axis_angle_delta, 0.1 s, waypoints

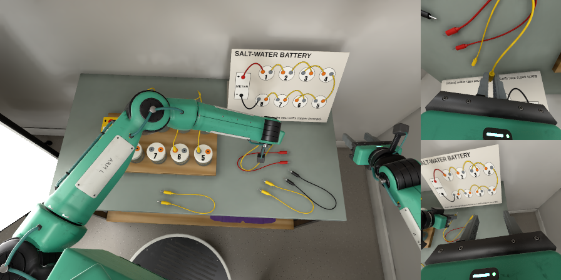R 707 -355 296, 67 32 -67, 43 -90 0, 56. L 710 -109 97, 40 -2 -92, 4 100 0, 11. Base. Camera 236 -74 1062, 35 14 -93, 39 -92 1

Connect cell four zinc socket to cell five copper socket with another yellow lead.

right position: 0.0 0.1 0.0; rotation: -0.30 -0.06 -0.95 0.8
left position: 1.0 -1.0 4.8; rotation: -0.08 0.36 0.93 33.6; gripper: 0.0
base: 0.1 0.0 0.0
